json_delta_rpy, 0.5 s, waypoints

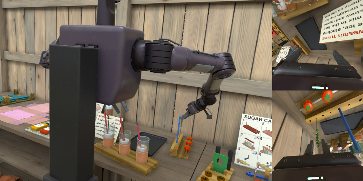R 634 -197 176, 15 66 -74, -97 22 0, 26. L 466 150 186, 21 -53 -82, 47 79 -39, 110. Base. Camera -614 -506 570, 87 46 -19, 48 -88 7

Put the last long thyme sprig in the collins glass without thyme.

{"right": {"position": {"x": 2.3, "y": 9.8, "z": -11.6}, "rotation": {"roll": 0.0, "pitch": -0.1, "yaw": -0.2}}, "left": {"position": {"x": 0.2, "y": 0.3, "z": -0.1}}}
